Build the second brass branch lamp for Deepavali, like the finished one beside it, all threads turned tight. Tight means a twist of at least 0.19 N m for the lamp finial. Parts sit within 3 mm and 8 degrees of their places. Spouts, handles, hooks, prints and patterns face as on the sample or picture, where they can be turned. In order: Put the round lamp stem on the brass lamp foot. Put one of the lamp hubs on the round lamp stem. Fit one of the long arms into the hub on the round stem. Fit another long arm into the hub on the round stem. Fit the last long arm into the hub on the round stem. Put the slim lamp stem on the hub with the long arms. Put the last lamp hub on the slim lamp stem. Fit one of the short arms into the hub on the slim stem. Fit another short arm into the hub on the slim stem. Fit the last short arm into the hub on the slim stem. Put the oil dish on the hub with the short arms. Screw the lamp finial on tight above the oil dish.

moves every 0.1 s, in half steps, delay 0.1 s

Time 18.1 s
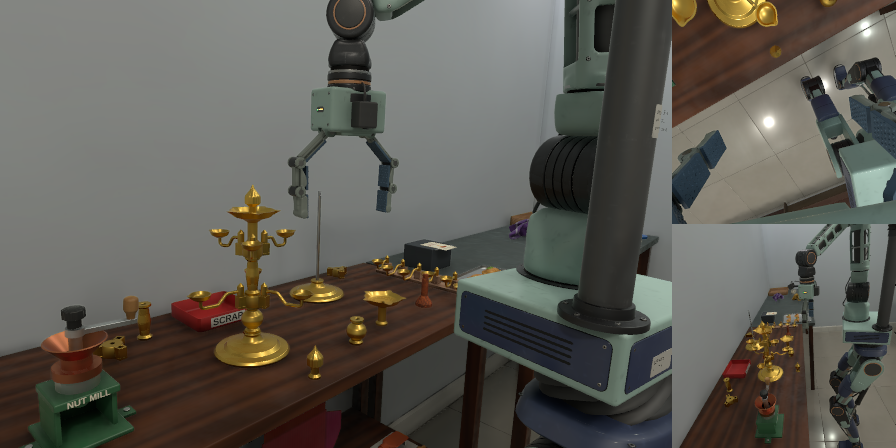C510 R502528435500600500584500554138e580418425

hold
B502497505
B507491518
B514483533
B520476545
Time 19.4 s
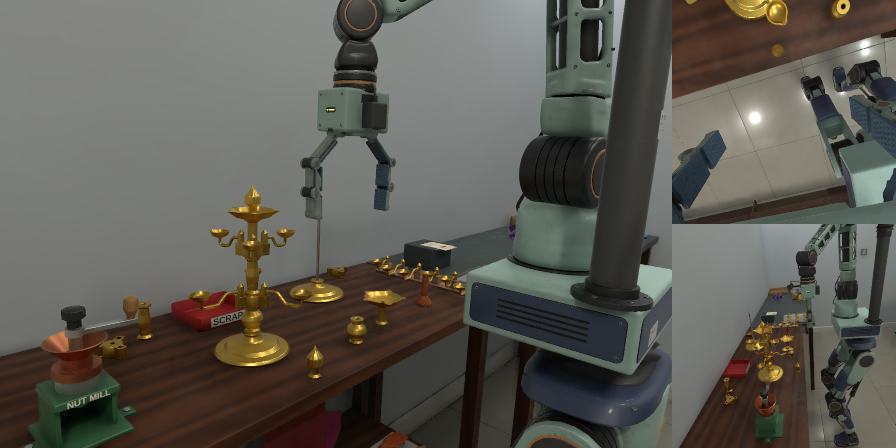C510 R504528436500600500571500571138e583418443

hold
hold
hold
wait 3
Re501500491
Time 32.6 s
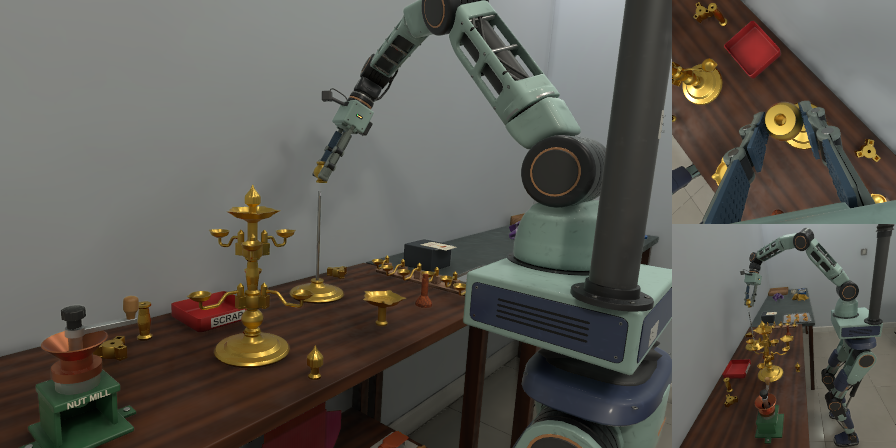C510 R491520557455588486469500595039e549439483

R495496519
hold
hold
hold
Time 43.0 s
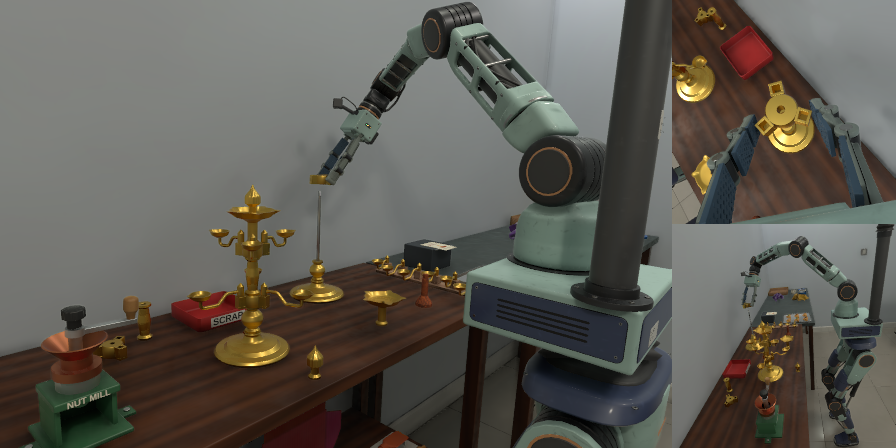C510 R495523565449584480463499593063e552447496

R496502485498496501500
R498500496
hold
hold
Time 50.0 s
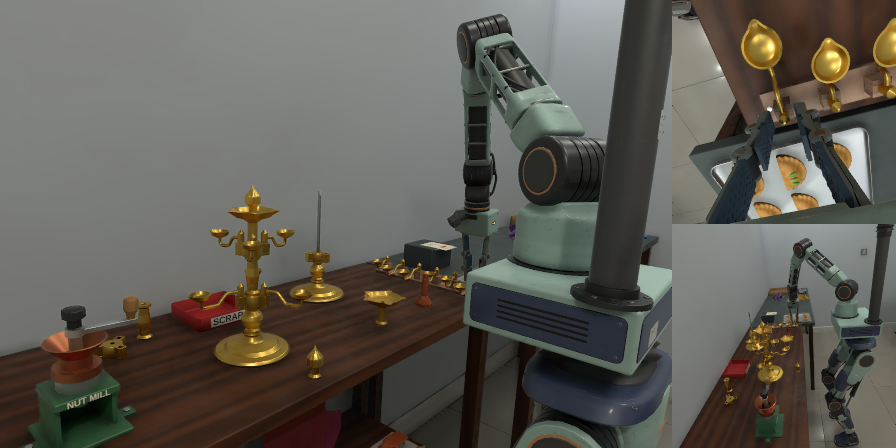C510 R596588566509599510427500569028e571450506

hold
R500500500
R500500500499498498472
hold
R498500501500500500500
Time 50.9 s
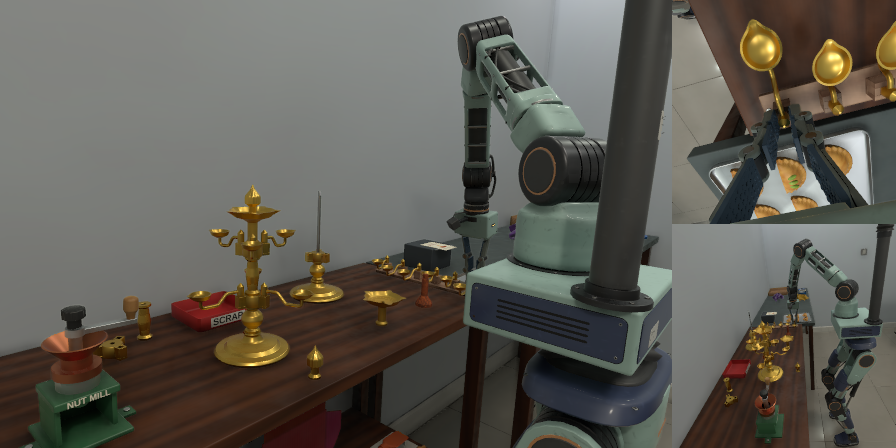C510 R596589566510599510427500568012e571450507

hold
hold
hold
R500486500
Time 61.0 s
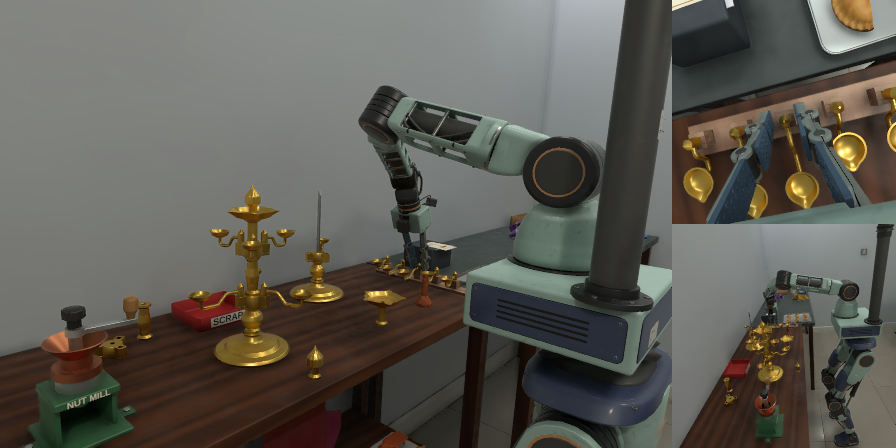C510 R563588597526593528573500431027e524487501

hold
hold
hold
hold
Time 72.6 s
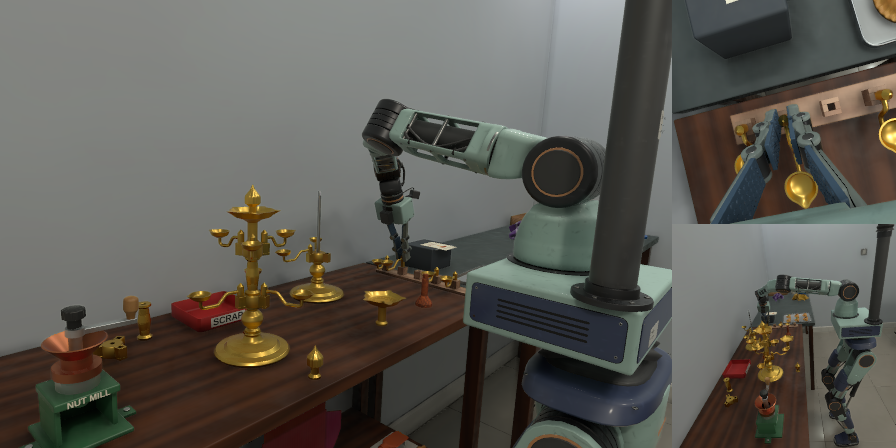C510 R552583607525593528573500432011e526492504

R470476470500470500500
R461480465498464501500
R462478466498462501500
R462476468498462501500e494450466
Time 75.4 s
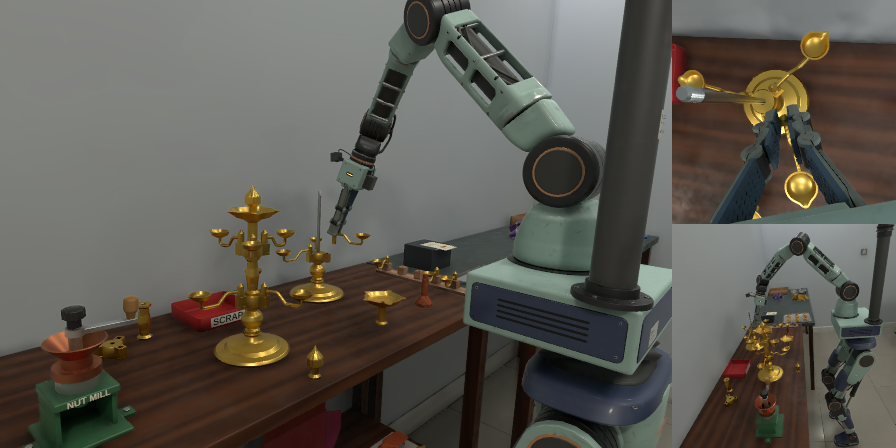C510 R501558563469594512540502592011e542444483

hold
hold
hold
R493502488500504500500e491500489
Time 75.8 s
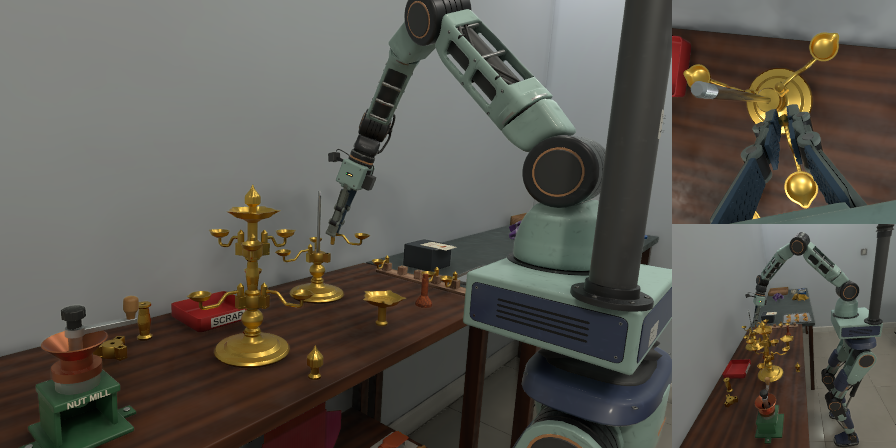C510 R500558562468594510536502593011e542443483

R486506478500506500500
R485514474499506498500
R487522480499506498500
R493524488
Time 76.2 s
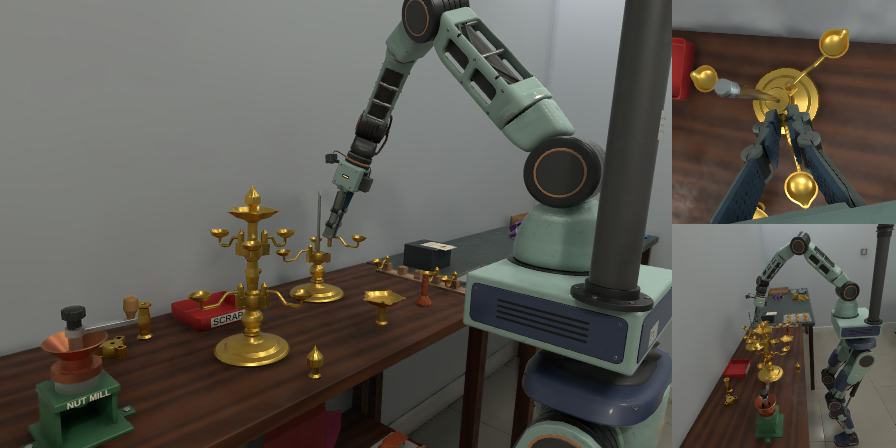C510 R498558559469594511539502592011e540443480

R498520496
R500518500498498501500
R501520502
R501522502500494500500
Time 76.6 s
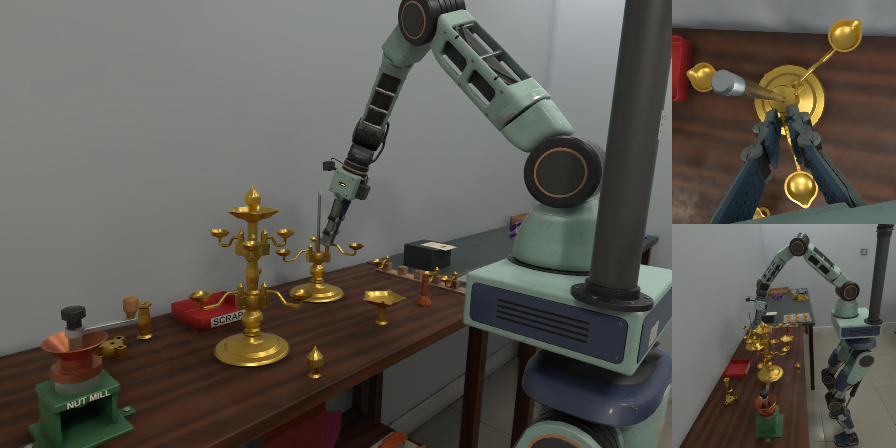C510 R497564557469594511540502592011e539445481

R501518502502492499500
R502512504
hold
hold
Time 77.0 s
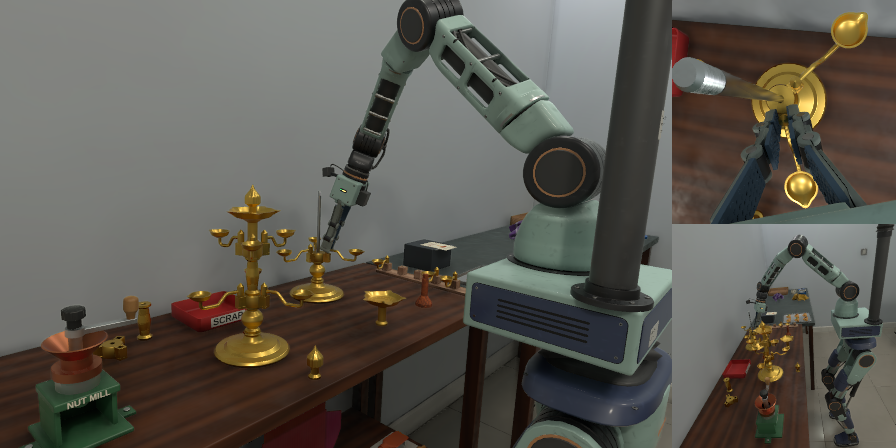C510 R497567557468594510536502593011e539446484

R500506500500500500513
hold
hold
hold
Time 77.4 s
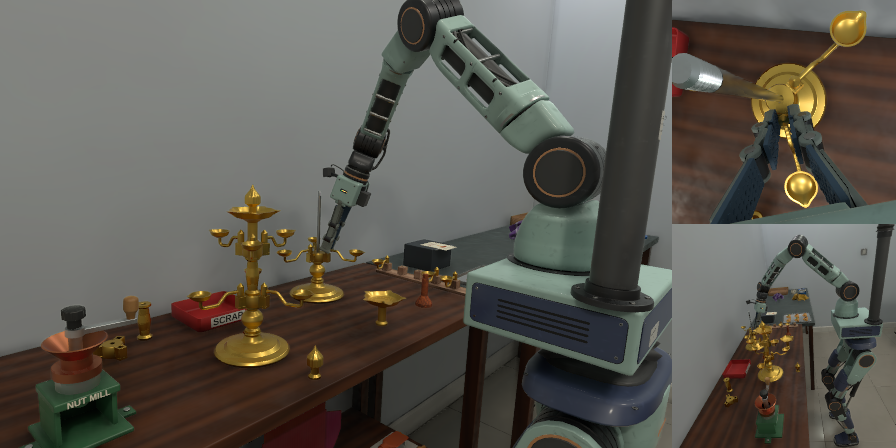C510 R497568557468594510536502593017e539446484

R500494500
R500484500
R501470497
R511462491
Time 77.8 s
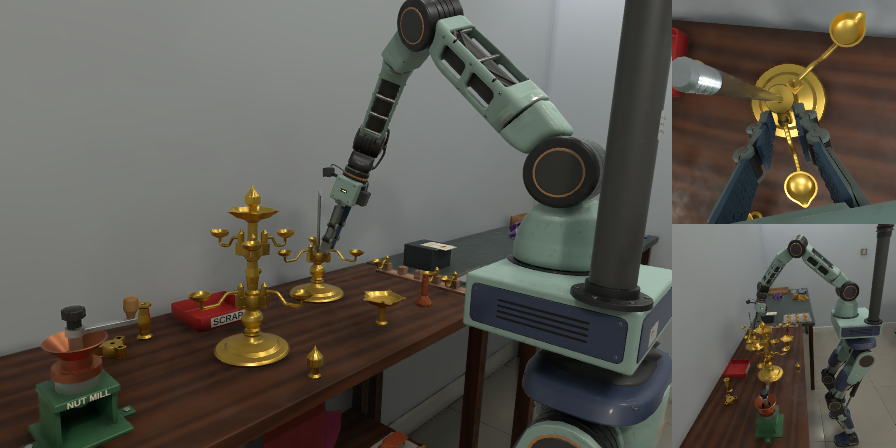C510 R497567557468594510536502593024e539446484

R518460481500502500522
R508462462499504498500
R484466442499506498500e500470444
R453470431498508496500
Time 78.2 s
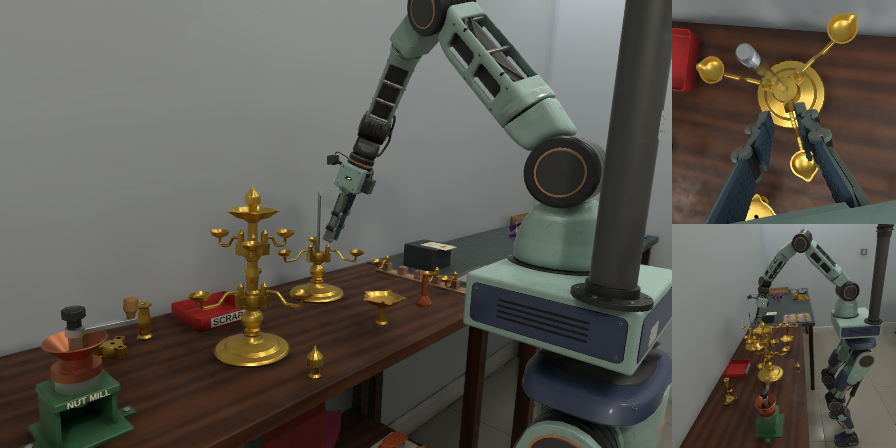C510 R499559555468594511538502593027e543440478

R429474430498510494500
R415480434497510493500
R410482438497508493500
R409486441497508493500e454520452
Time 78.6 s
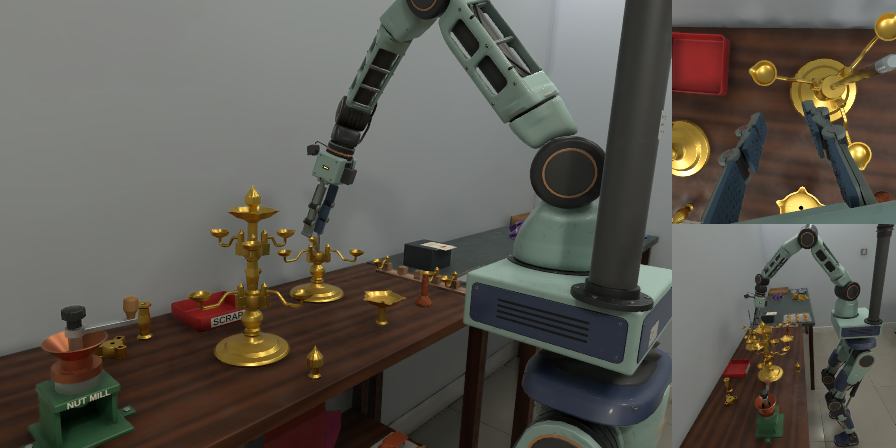C510 R485552538473595512544502590046e538437464

R408488443496508495500e452526455
R405488445497510497500
R405490445498510496500
R402494444499508498500
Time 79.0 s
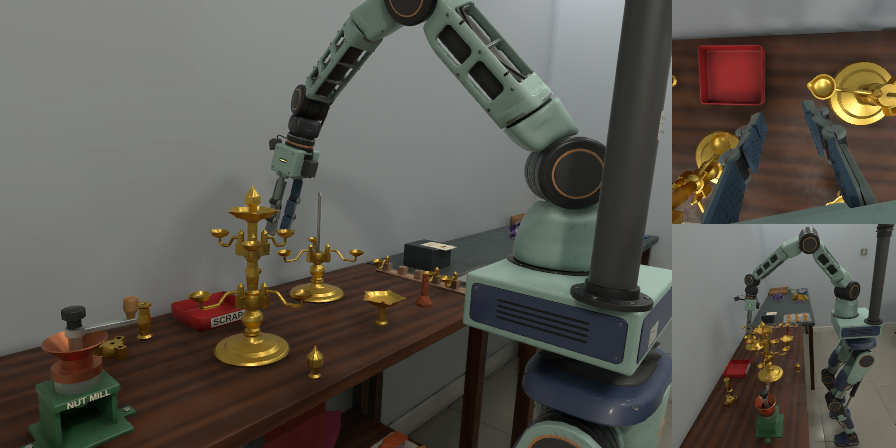C510 R465549526477597512550501587046e528442454

R404498448501508502500
R405502447502510504500
R407506446504510505500e461540465
R405514445506508508500e462544462
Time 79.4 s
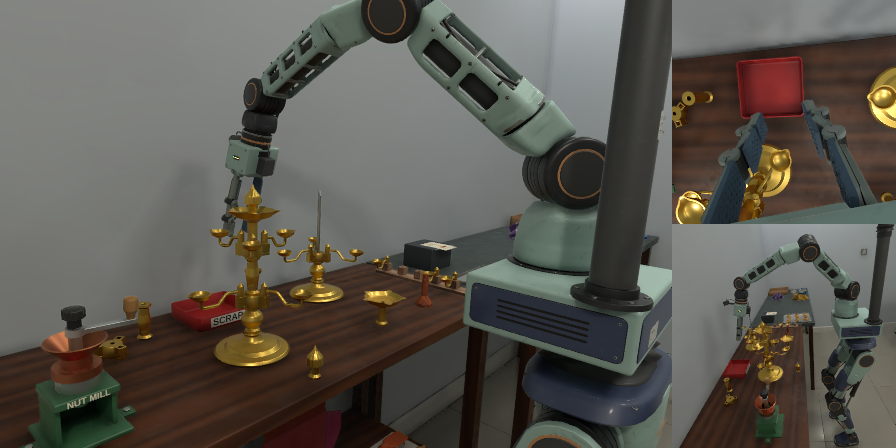C510 R444548514479597514556501583046e519450448

R406524442507508510500e464548461
R417534442507508510500e466548462
R421544438507508510500
R429556437508510509500
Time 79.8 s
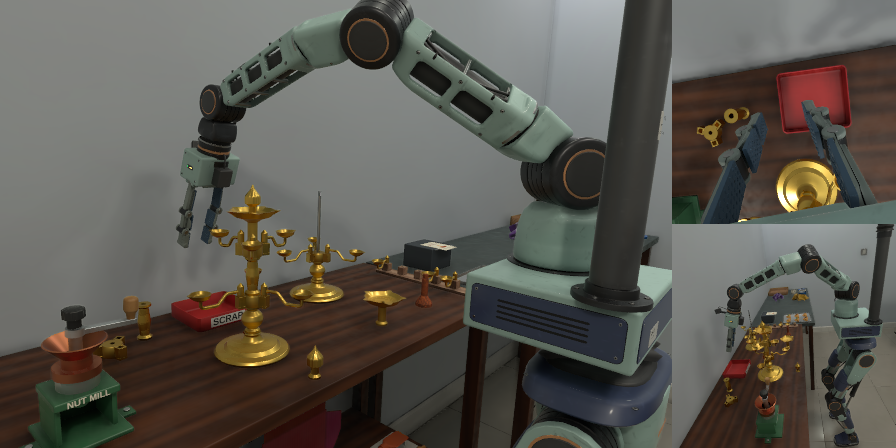C510 R425553502475595519561500579046e511461439

R435562439508510508500
R441566445505508507500
R450568454504506505500
R465554469502504504500
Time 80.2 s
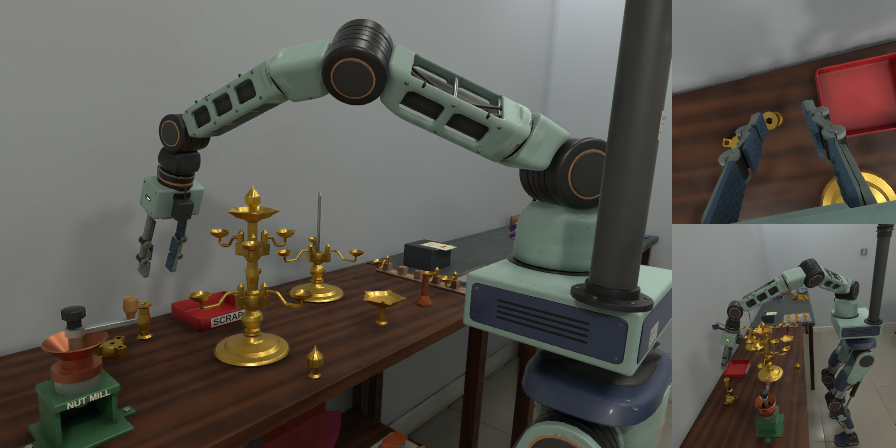C510 R412564490472592526566500575046e504474431

R480534483502504504500
R491514495
R497504497
hold
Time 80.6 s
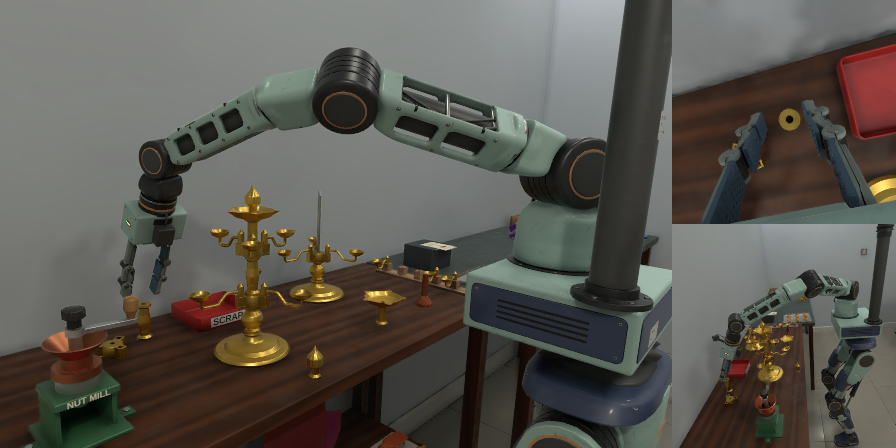C510 R405575483471591528569500572046e502483429

hold
R502512506
R505526511
R506546508
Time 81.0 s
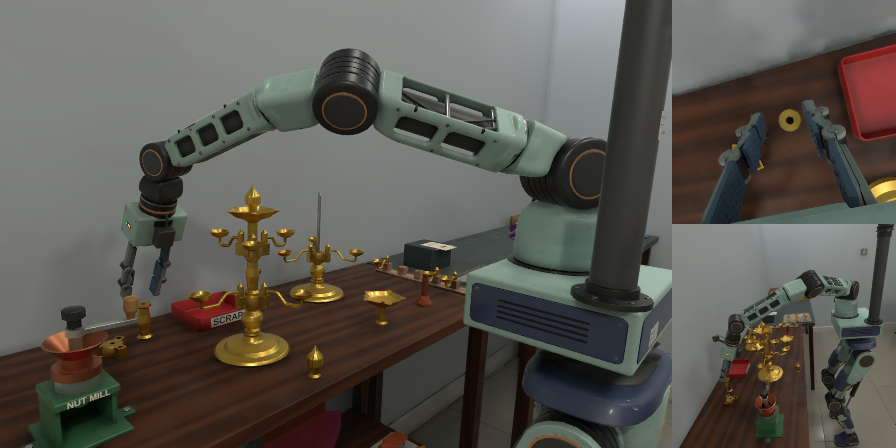C510 R405576484470591528569500573046e501483429

R501554502
R500546500
R500530500
R500514500
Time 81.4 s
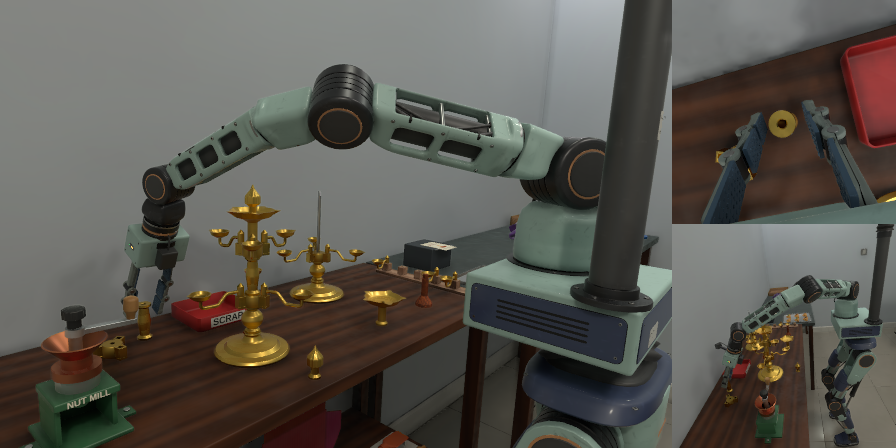C510 R405586485470591528569500573046e500488430

hold
hold
R500498500500500500460
R500498500500500500460
R499500498500500500460
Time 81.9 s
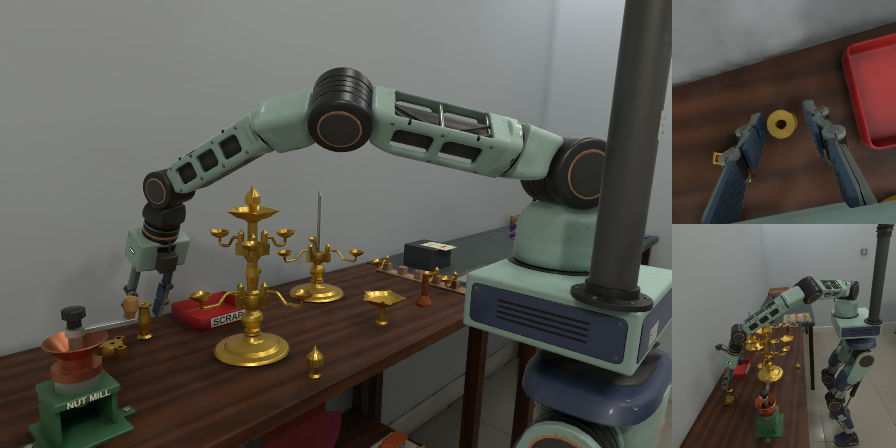C510 R406587485470591528569500573046e500489431

R499500498500498500460
hold
hold
hold
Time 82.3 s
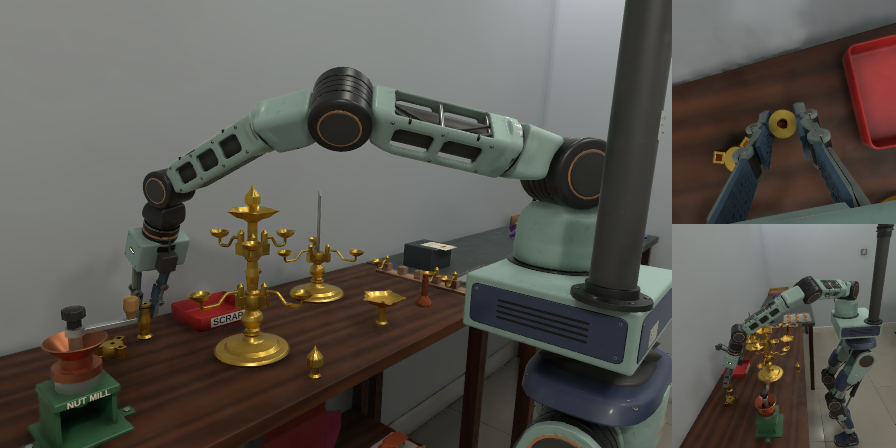C510 R405587485470591528568500573025e500489431

hold
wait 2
R501488502e498498496
R501470502e504486494
R506444508e508466499
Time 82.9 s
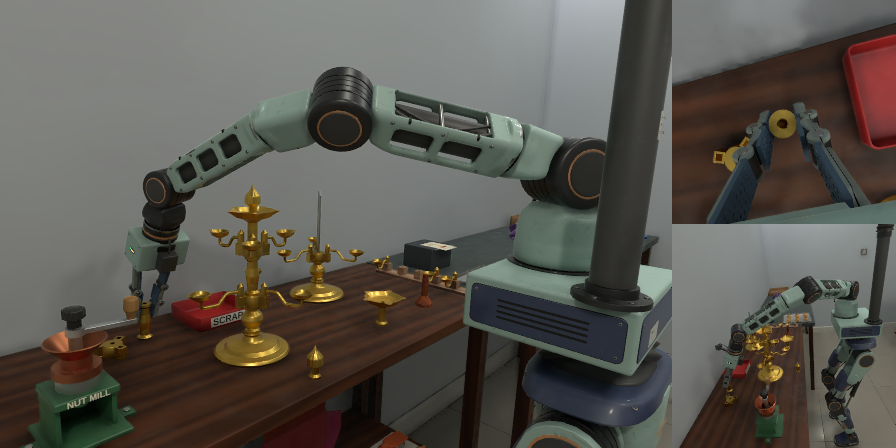C510 R405587485470591528568500573025e500489430

R514424518499498498500e513450505
R523414534e517438514
R535416550499496498500e522434521
R541418561497494499500e524434527
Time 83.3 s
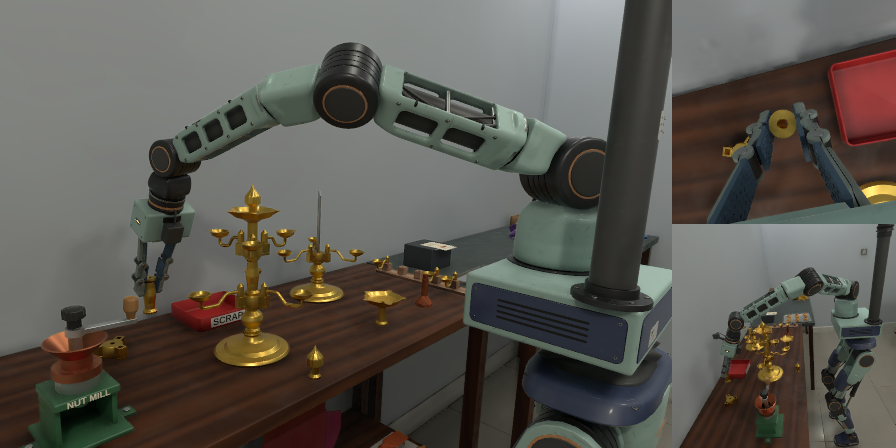C510 R407574488470592527568500574025e503479431

R549422564497496499500e528436529
R554428564499496498500
R557436563498496496500
R562440563498494496500
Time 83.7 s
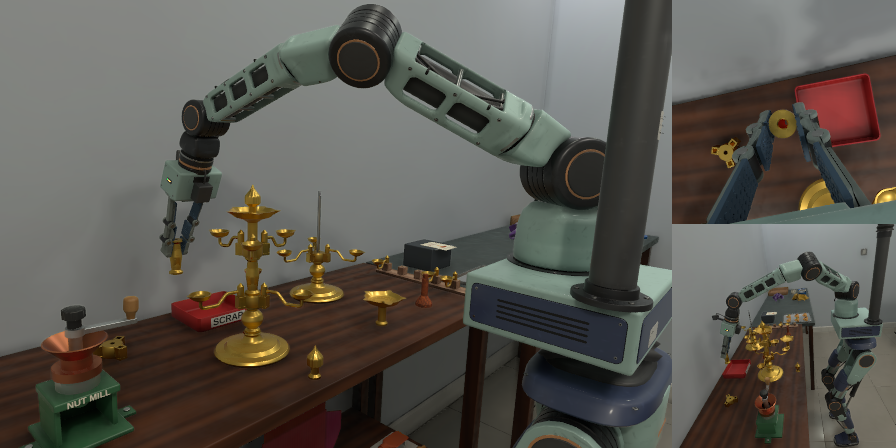C510 R418556502470592525565500576025e509465437

R566444563
R570446561499496498500
R573448560499494498500
R577450563502494499500
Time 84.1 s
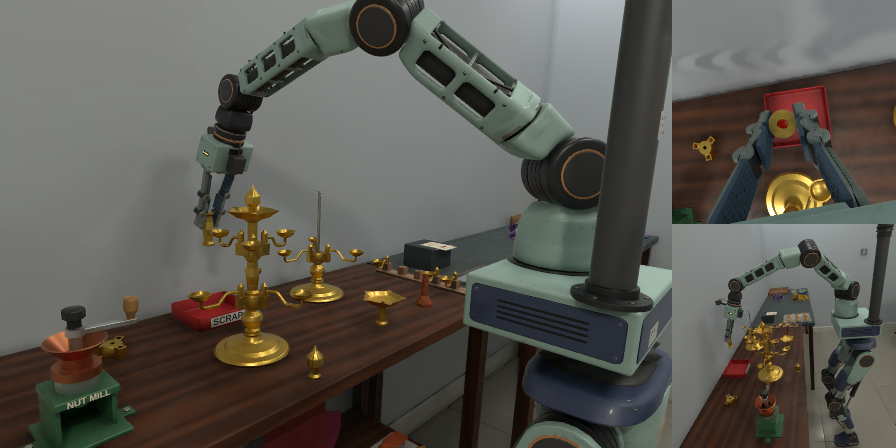C510 R432543516471593523562500579025e517453445

R576450561502494499500e540458522
R577450558500494500500e540462522
R576448557500494500500e545462524
R578448556503494501500
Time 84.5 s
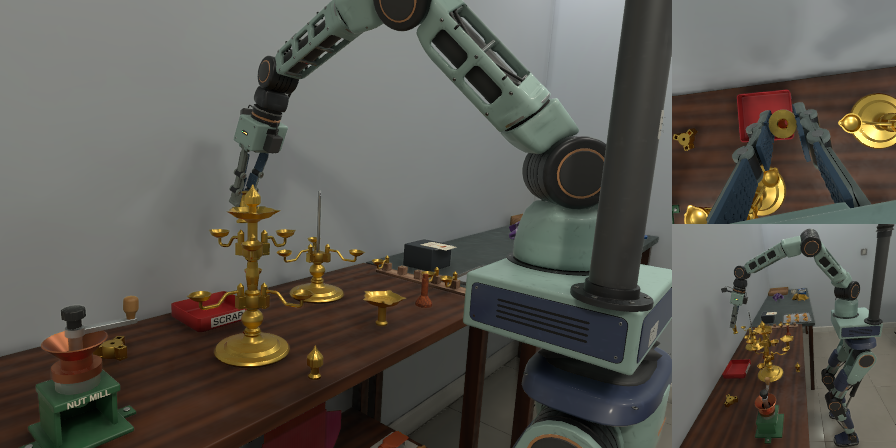C510 R449533529470593522558500582025e526443450

R576446557503494501500
R576446557501494502500
R576448555501494502500
R577450554503494501500
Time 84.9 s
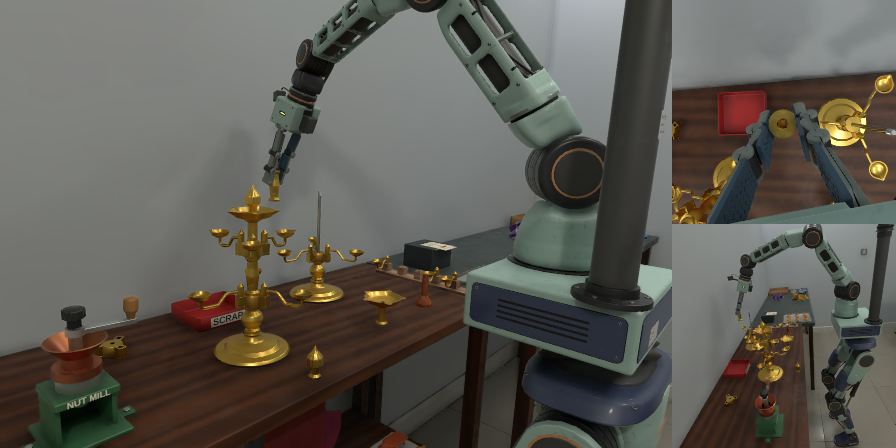C510 R463523540468592521554500584025e537435456

R577454554503492501500
R575462557500492500500e526492526
R572472556500494500500e518498527
R552486541
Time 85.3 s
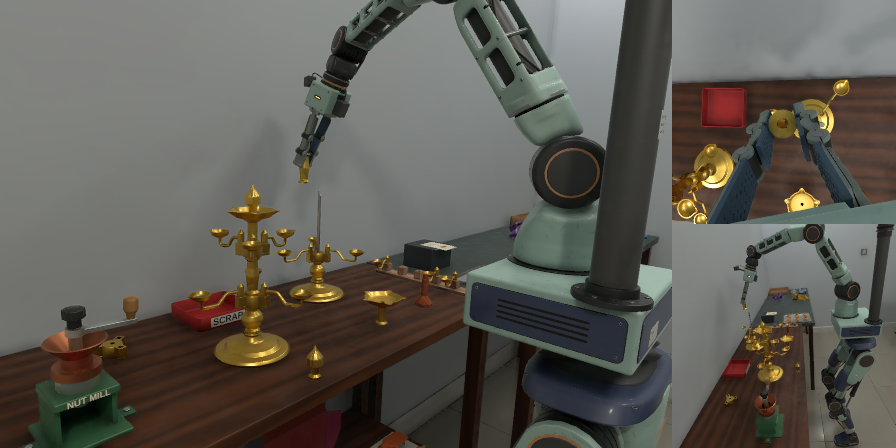C510 R482511553465592520549500587025e545432462

R533494525502498499500
R514498512
hold
hold
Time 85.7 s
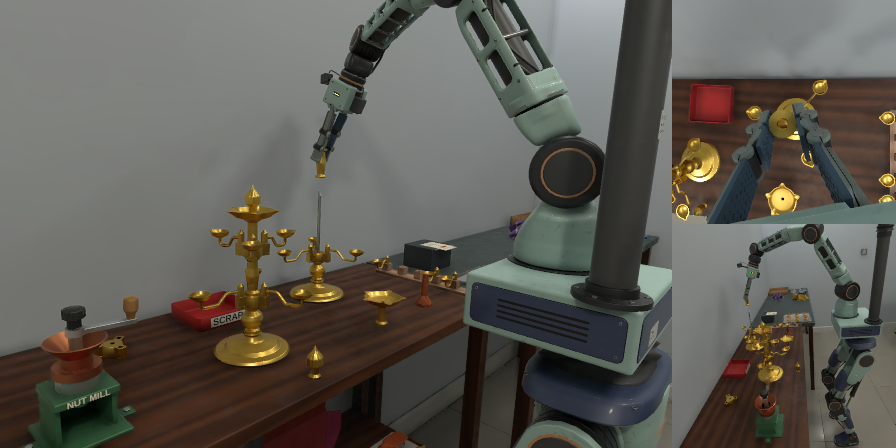C510 R490510560465592519547499588025e548432465

hold
R500510500
R500522500
R497530499
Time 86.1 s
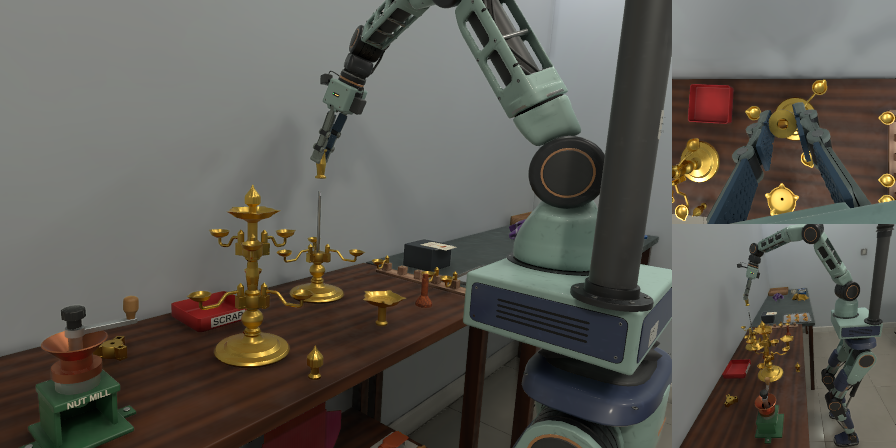C510 R490510560465592520547499588025e547432465

R497532499
R497528499
R500522500
R502516499
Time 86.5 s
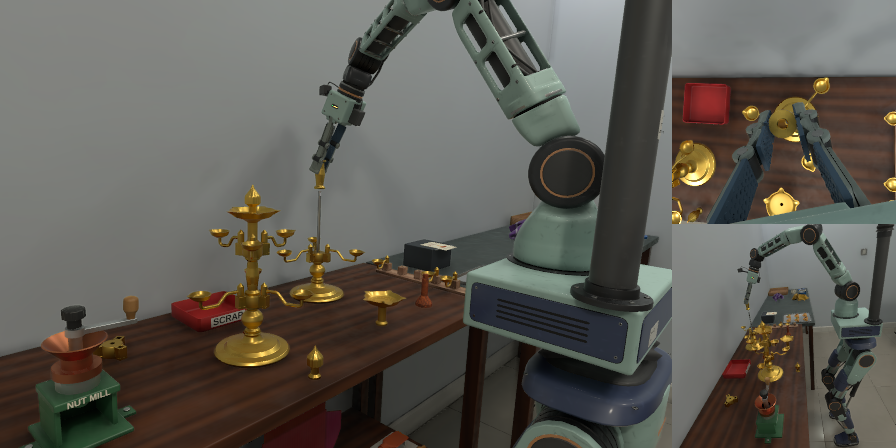C510 R490517560465592520547499588025e546433466

R502512499
R500508500
R500502500
hold
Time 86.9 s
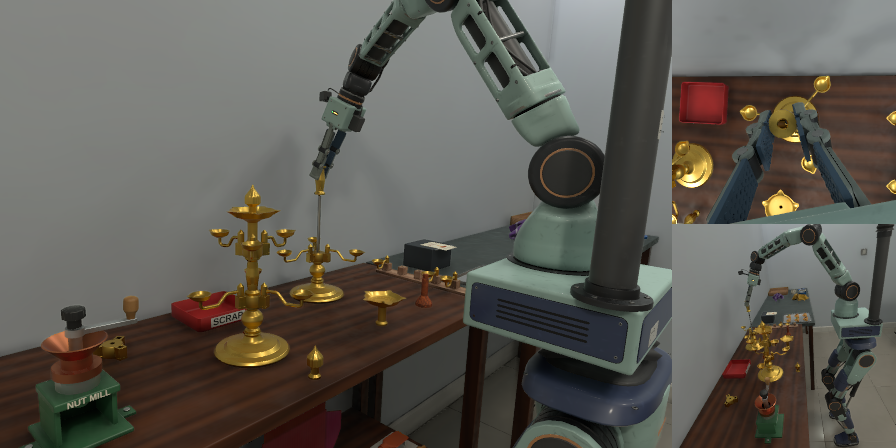C510 R490520560465592520547499588025e546433467

hold
hold
R500512500
R500528500
R500552500
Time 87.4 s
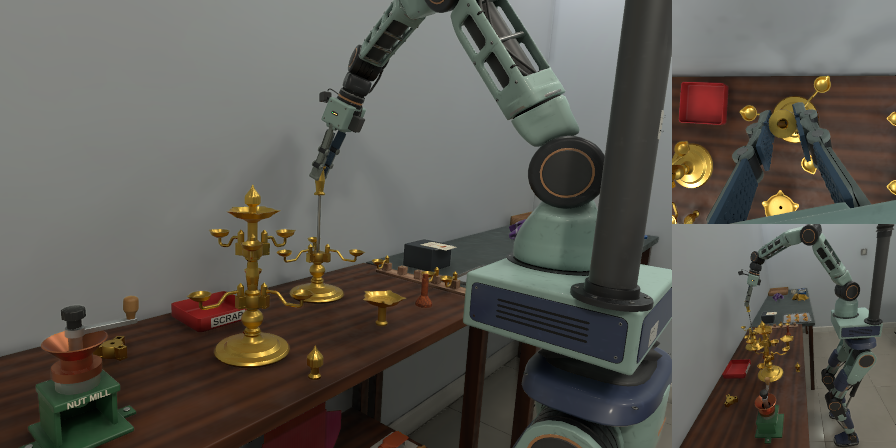C510 R490521560465592520547499588025e545433467

R500570500
R500580500
R500582500e477522518
R502582499
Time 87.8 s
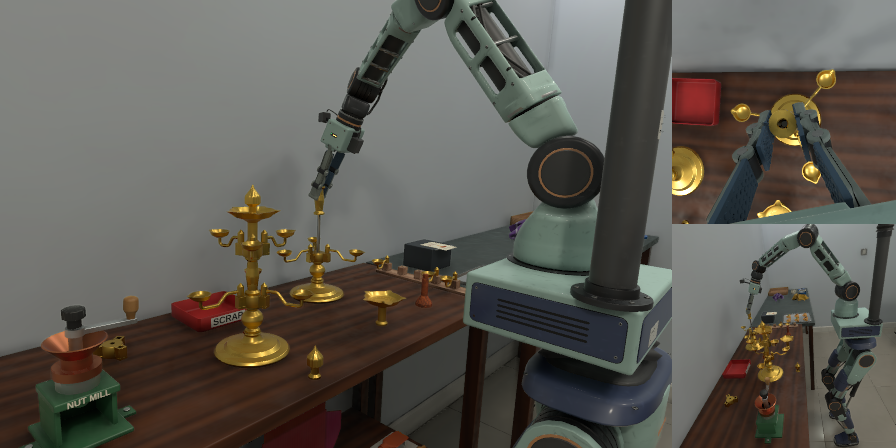C510 R490535560465592520547499588025e543436470

R502582499
R502572499
R500558500
R500540500
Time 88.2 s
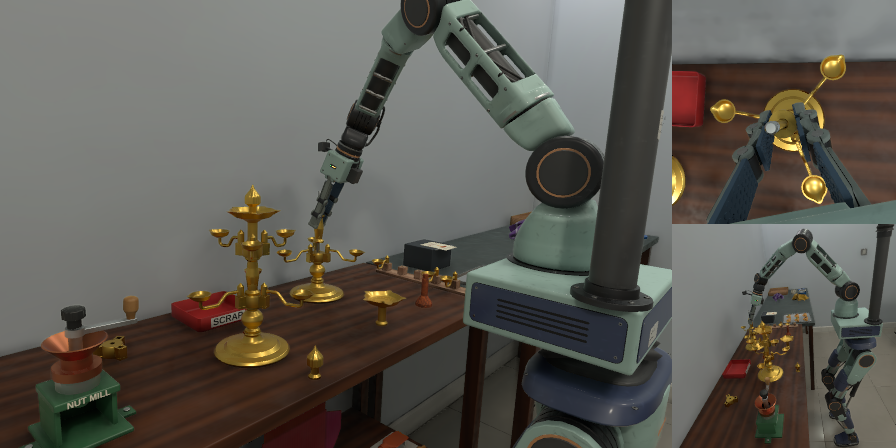C510 R490553560465592520547499588025e539441476

R500522500
R502506499
hold
hold
